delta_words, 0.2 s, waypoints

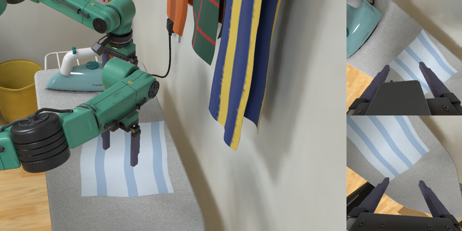R -78 926 1007, 0 100 0, 79 0 -61, 80. L -100 917 1284, 0 100 0, 83 1 -55, 80. Camera 1954, 4 62 78, 100 -6 0

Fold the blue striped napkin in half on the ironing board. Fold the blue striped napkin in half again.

R right 7 down 33 away 21 cw 51 L right 8 down 39 near 9 ccw 15
